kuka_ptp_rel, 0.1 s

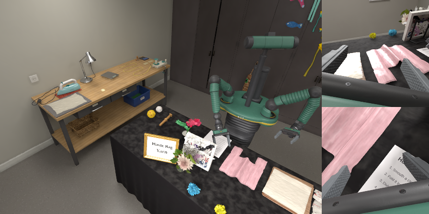R joints 24 47 37 116 79 3 56, 537 -22 69, 36 48 -80, 72 -69 -10, 110. L joints 96 43 4 141 69 80 -21, 297 369 192, 95 -30 -11, -32 -90 -31, 110. Torso joints 586. Base. Camera 1779 217 1266, -67 -48 -57, -59 81 1

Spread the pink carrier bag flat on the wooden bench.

R: PTP_REL {A1 -4.52, A2 0.47, A3 -0.02, A4 -2.83, A5 3.14, A6 -6.10, A7 5.11}
L: PTP_REL {A1 0.01, A2 -0.02, A3 0.00, A4 -0.05, A5 -0.02, A6 0.04, A7 0.08}
